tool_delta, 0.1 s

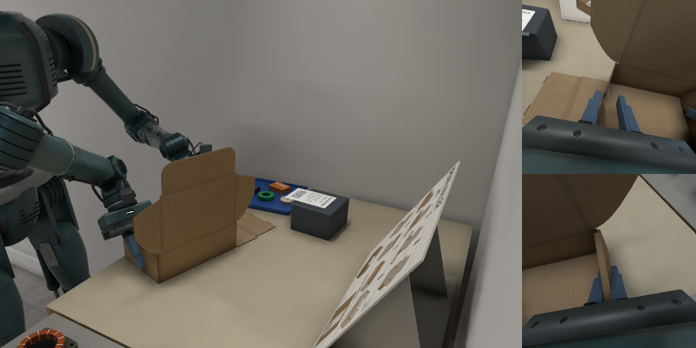R -233 530 815, 43 79 -43, -71 0 -70, 9. L -100 493 982, 55 61 -57, -71 0 -70, 28. Base. Camera 1408, 1 37 93, 100 -3 0

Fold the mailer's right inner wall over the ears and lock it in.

R499500501500500500496 L516493468501486499500 B500500500
